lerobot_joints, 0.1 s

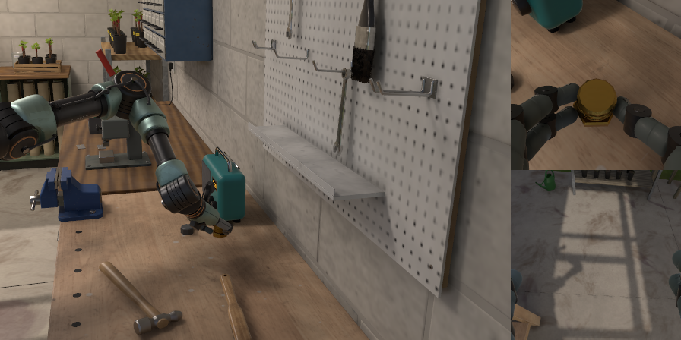R joints 50 111 125 -98 103 -35, 353 -525 500, 56 -57 -60, -66 -75 10, 126, tips 0 -75 146, 12 74 147, -12 74 147. L joints -35 103 115 -135 87 45, 357 622 63, -4 75 -66, 100 1 -5, 27, tips 0 22 145, 12 -21 146, -12 -24 146. Torso joints 699. Camera 1076 -513 651, -45 84 -30, 88 48 2
{"right_j1.pos": 50.1, "right_j2.pos": 110.8, "right_j3.pos": 124.6, "right_j4.pos": -98.2, "right_j5.pos": 103.1, "right_j6.pos": -35.1, "right_grip.pos": 100, "right_thumb_x.pos": 0.0, "right_thumb_y.pos": -74.9, "right_thumb_z.pos": 145.6, "right_index_x.pos": 11.5, "right_index_y.pos": 73.6, "right_index_z.pos": 146.7, "right_middle_x.pos": -11.5, "right_middle_y.pos": 73.6, "right_middle_z.pos": 146.7, "left_j1.pos": -35.1, "left_j2.pos": 102.5, "left_j3.pos": 115.4, "left_j4.pos": -135.0, "left_j5.pos": 87.1, "left_j6.pos": 44.7, "left_grip.pos": 21, "left_thumb_x.pos": 0.0, "left_thumb_y.pos": 21.7, "left_thumb_z.pos": 145.0, "left_index_x.pos": 11.5, "left_index_y.pos": -20.8, "left_index_z.pos": 145.9, "left_middle_x.pos": -11.5, "left_middle_y.pos": -23.6, "left_middle_z.pos": 146.3, "t1.pos": 699.4}

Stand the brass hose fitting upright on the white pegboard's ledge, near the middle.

{"right_j1.pos": 50.3, "right_j2.pos": 110.5, "right_j3.pos": 124.6, "right_j4.pos": -98.4, "right_j5.pos": 103.4, "right_j6.pos": -35.2, "right_grip.pos": 100, "right_thumb_x.pos": 0.0, "right_thumb_y.pos": -74.9, "right_thumb_z.pos": 145.6, "right_index_x.pos": 11.5, "right_index_y.pos": 73.6, "right_index_z.pos": 146.8, "right_middle_x.pos": -11.5, "right_middle_y.pos": 73.6, "right_middle_z.pos": 146.8, "left_j1.pos": -30.0, "left_j2.pos": 107.1, "left_j3.pos": 118.7, "left_j4.pos": -130.6, "left_j5.pos": 88.8, "left_j6.pos": 41.2, "left_grip.pos": 9, "left_thumb_x.pos": 0.0, "left_thumb_y.pos": 5.7, "left_thumb_z.pos": 139.0, "left_index_x.pos": 11.5, "left_index_y.pos": -8.8, "left_index_z.pos": 142.9, "left_middle_x.pos": -11.5, "left_middle_y.pos": -9.6, "left_middle_z.pos": 142.3, "t1.pos": 699.6}
